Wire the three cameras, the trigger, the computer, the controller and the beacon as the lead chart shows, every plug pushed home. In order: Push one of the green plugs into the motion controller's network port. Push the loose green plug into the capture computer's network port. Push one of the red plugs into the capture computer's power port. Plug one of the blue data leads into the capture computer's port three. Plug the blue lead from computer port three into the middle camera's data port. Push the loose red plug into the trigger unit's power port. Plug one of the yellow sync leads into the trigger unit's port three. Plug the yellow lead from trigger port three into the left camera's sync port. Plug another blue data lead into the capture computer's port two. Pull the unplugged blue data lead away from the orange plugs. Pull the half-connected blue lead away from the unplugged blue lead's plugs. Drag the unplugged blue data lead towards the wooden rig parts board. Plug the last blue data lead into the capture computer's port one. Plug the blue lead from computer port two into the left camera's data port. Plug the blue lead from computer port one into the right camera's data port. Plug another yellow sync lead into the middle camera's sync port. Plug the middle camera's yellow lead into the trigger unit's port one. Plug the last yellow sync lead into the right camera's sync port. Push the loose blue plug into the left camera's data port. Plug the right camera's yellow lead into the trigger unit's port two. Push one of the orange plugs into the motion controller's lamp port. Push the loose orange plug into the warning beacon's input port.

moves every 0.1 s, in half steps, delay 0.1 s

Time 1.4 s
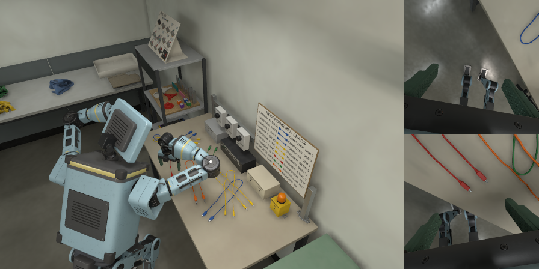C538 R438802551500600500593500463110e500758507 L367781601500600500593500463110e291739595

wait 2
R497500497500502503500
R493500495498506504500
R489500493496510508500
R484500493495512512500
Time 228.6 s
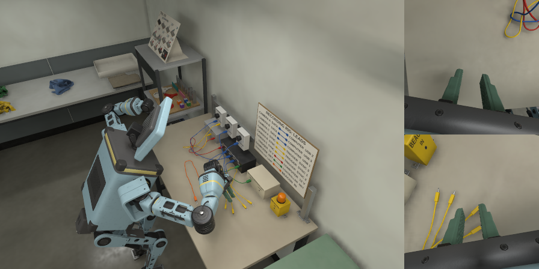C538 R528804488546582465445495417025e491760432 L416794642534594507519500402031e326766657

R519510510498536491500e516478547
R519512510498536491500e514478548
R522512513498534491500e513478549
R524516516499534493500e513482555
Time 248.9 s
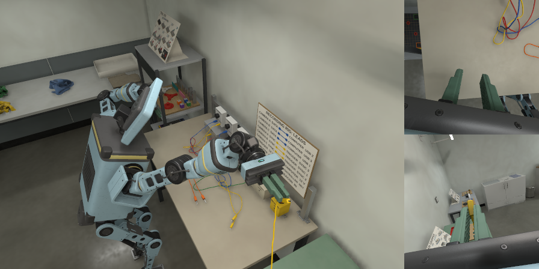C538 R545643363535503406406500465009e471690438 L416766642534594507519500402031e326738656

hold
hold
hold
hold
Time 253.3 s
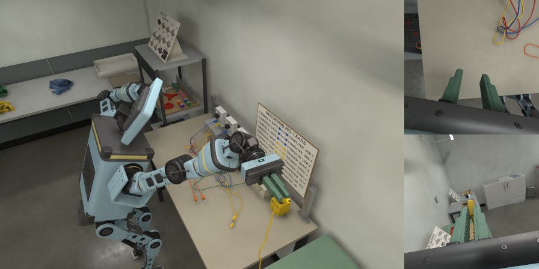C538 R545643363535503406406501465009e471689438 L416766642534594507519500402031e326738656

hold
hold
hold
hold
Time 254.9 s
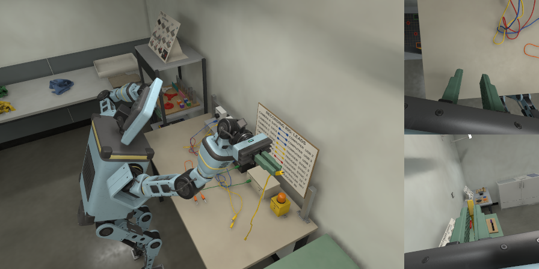C538 R544639385551502414414501449009e479705433 L416766642534594507519500402031e326738656

R495484593499480498500e506500513
R495484593499480498500
R495484590500480500500
R497484592498478501500
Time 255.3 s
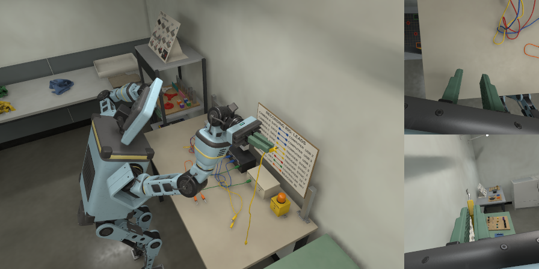C538 R543635408564500423423500436009e482705438 L416766642534594507519500402031e326738656

R497488589497478500500
R497494584500478500500
R499500577500478500500
R499502577500478500500
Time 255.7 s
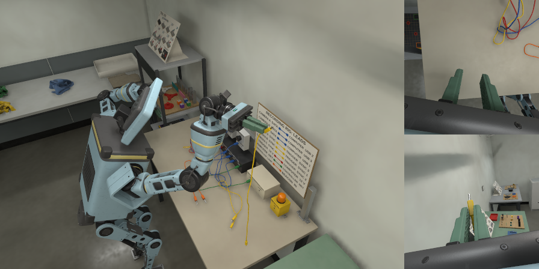C538 R543633426576500435435500424009e483705444 L416766642534594507519500402031e326738656

R501504575500478500500
R501502578500478500500e505500522
R501502578500478500500e504500520
R499502577500478500500
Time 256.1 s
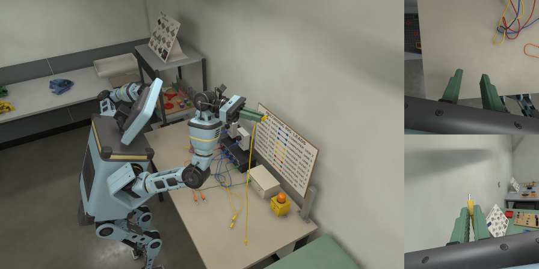C538 R543634443586500448448500414009e485706448 L416766642534594507519500402031e326738656

R499504577500476500500
R499504579500476500500
R499502579500478500500
R498502578500478500500
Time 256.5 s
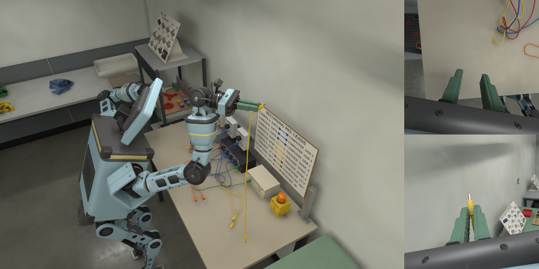C538 R543634460593500464464500407009e486707455 L416766642534594507519500402031e326738656

R499502577500478500500
R499504579500476500500
R498502578500476500500e501498526
R497502576500478500500
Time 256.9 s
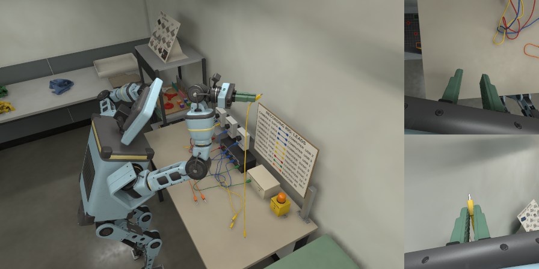C538 R543635477598500480480500402009e487707461 L416766642534594507519500402031e326738656

R496502564500482500500
R499502548500486500500
R499500527500492500500
hold
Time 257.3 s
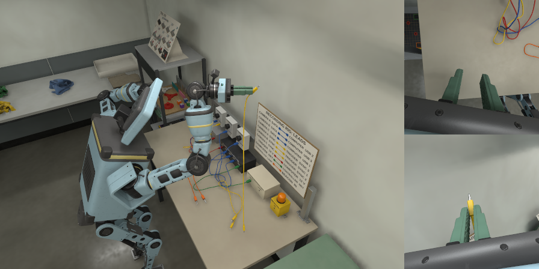C538 R543635488600500491491500400009e487707465 L416766642534594507519500402031e326738656

R500500500
hold
hold
hold
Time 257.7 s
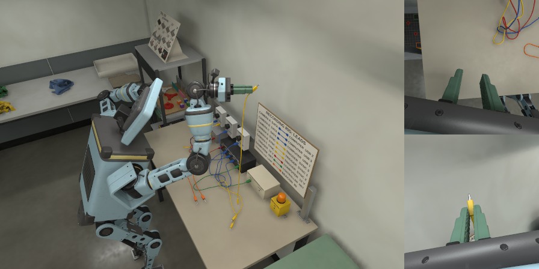C538 R543635489600500492492500400009e487707466 L416766642534594507519500402031e326738656

hold
hold
hold
hold
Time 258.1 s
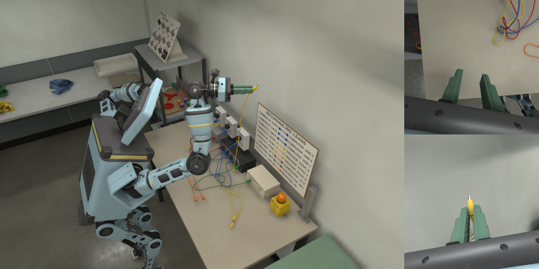C538 R543635489600500492492500400009e487707466 L416766642534594507519500402031e326738656

hold
hold
hold
hold
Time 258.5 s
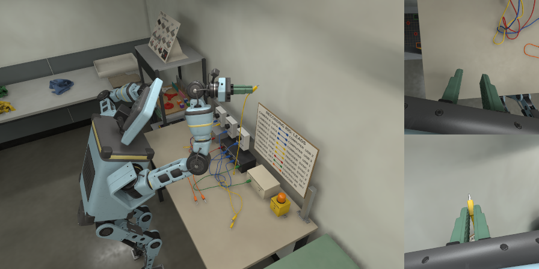C538 R543635489600500492492500400009e487707466 L416766642534594507519500402031e326738656

R501502502 L500502500
R504516502e506518513 L500514500e501510502
R508532504500500503500e509538526 L501530502498500501500e504526502
R508548506e512554532 L501544502e504538502
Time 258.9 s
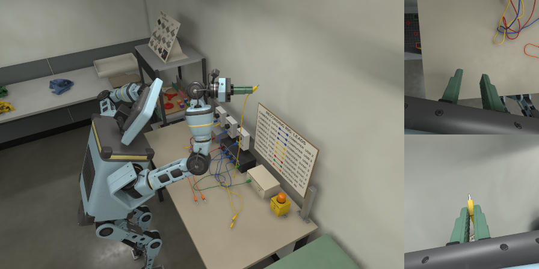C538 R544638489600500492492500400009e488711468 L416768642534594506519500402031e326741656

R501550502500500500500e513560528 L501550502e497540500
R499546498e511554522 L499546498e497536500
R499534496e506542516 L499536498e499532498
R499532498e504538515 L500534500e500528500
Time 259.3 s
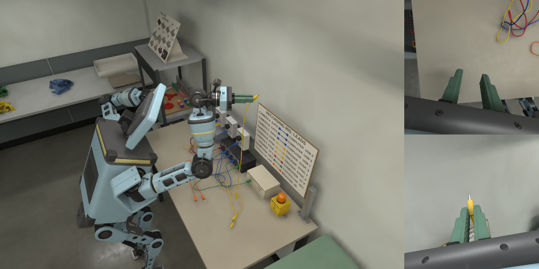C538 R545648490600501493493499400009e491722473 L416778642533594506519500402031e326749656

R498530501e503534513 L500530500e500526500
R498530501e503532513 L500528500e499522498
R499528498e503532513 L500530500e496518498
R499528498e502532512 L500530500e495516497
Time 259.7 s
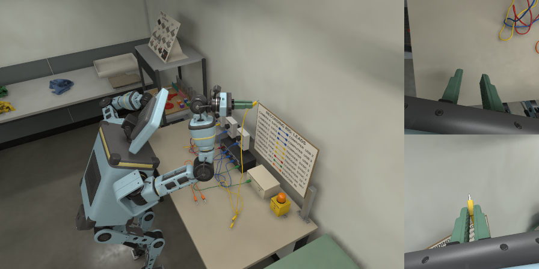C538 R544655490600501492492500400009e492730476 L416785642533594506519500402031e326754656

R497532500e503538513 L500534500e495522497
R497536500e504540517 L500536500e495524497
R496530498e504536520 L500530500502500499500e494518492
R496520498502500499500e498526523 L497522500e495512494
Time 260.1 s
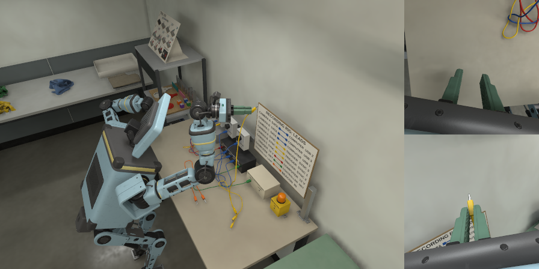C538 R544662490600501493493500400009e493738479 L416792642533594506519500402031e324758655

R496506498e496512517 Le496502495
Re498502507
hold
hold
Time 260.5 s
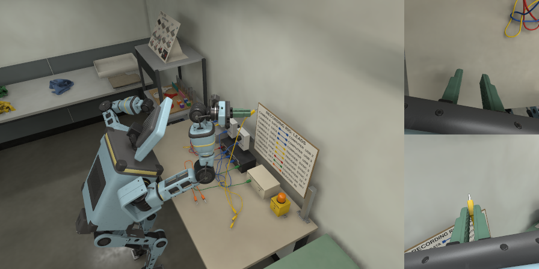C538 R543663489600500493493500400009e492739482 L416794642534594507519500402031e324758655

hold
hold
L500500500
hold
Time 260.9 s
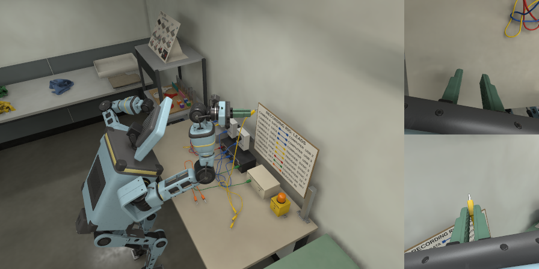C538 R543663489600500492492500400009e492739482 L416794642534594507519500402031e324758655

hold
hold
hold
hold
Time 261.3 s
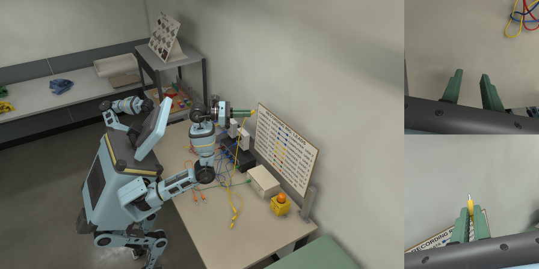C538 R543663489600500492492500400009e492739482 L416794642534594507519500402031e324758655

hold
hold
hold
hold
